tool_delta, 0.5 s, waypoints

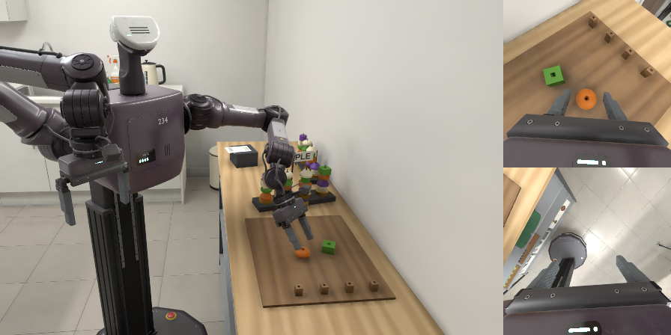R -302 384 683, 0 100 0, -62 0 -78, 110. L 179 639 968, 45 82 -35, -62 0 -78, 62. Base. Camera 702, 1 38 92, 100 -3 0

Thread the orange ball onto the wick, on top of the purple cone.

R500500500500500500500 L480498529500500500500 B500500500
